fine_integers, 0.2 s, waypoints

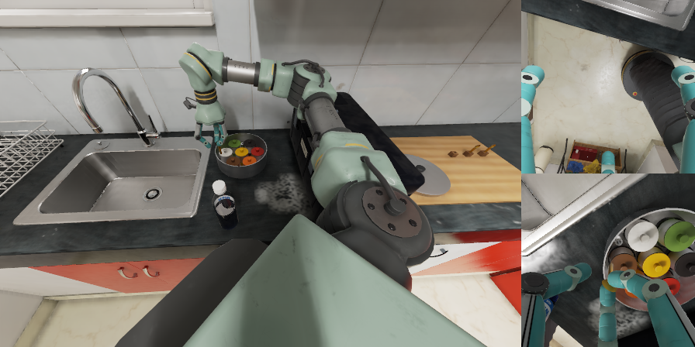R 524 -322 161, 0 0 -100, -28 -96 0, 15, tips 0 -30 146, 8 4 146, -8 4 146. L 521 191 435, 0 0 -100, 0 -100 0, 142, tips 0 82 147, 71 -41 147, -71 -41 147. Base. Head -48 48. Camera 79 -60 543, 45 -50 -75, -74 -67 0
52385,-32245,16127,-31057,4431,67,1548,0,-2968,14642,786,395,14635,-779,395,14613,52118,19100,43515,-31406,-7,22,14210,0,8201,14657,7110,-4103,14653,-7109,-4104,14653,0,0,0,-8363,8373

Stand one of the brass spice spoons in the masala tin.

54111,-33673,13906,-31149,4143,-10,1366,0,-3042,14720,-694,221,13920,680,308,13910,52118,19125,43505,-31413,-7,25,14210,0,8201,14656,7110,-4103,14653,-7109,-4104,14653,16,12,0,-8360,8372
